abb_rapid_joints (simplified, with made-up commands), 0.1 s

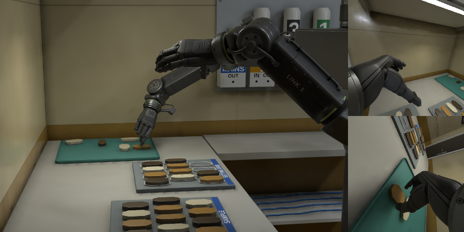R joints 97 94 -130 64 157 -55 -136, 372 -625 833, 38 -19 -90, 43 90 0, 27, tips 13 12 105, 13 67 105, 5 36 63, -8 34 56, -18 33 50. L joints 60 25 -30 96 78 -62 33, 574 9 1153, -9 -78 -62, -87 36 -33, 81, tips 13 10 103, 18 -89 104, 3 -89 105, -11 -90 102, -24 -88 86. Torso joints 696. Base. Camera 1124 960 1256, -48 -86 -19, -87 49 0
T_ROB_R: MoveAbsJ [97.2,93.9,-130.5,64.1,157.5,-54.7,-136.3], v10, fine, tool0;
T_ROB_R: g_MoveTo 27.4;
T_ROB_R: Set_thumb [12.6,11.5,104.7];
T_ROB_R: Set_index [12.8,66.6,105.2];
T_ROB_R: Set_middle [5.3,36.3,62.8];
T_ROB_R: Set_ring [-8.3,33.8,55.8];
T_ROB_R: Set_little [-18.2,32.9,50.3];
T_ROB_L: MoveAbsJ [59.7,24.6,-30.3,95.7,77.8,-62.4,32.8], v10, fine, tool0;
T_ROB_L: g_MoveTo 80.6;
T_ROB_L: Set_thumb [12.6,10.3,103.3];
T_ROB_L: Set_index [17.7,-89.0,104.3];
T_ROB_L: Set_middle [3.4,-89.5,105.3];
T_ROB_L: Set_ring [-10.6,-90.1,102.1];
T_ROB_L: Set_little [-23.6,-87.9,85.7];
Set_torso [696.3];
Set_base [0.0,0.0,0.0];

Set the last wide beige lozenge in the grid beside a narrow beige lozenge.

T_ROB_R: MoveAbsJ [96.3,92.4,-132.5,62.9,161.2,-54.4,-139.3], v80, fine, tool0;
T_ROB_R: g_MoveTo 20.8;
T_ROB_R: Set_thumb [12.6,17.5,104.7];
T_ROB_R: Set_index [12.8,61.6,105.2];
T_ROB_R: Set_middle [5.4,36.4,63.1];
T_ROB_R: Set_ring [-8.4,33.7,56.3];
T_ROB_R: Set_little [-18.0,32.9,50.4];
Set_base [0.0,0.2,0.0];
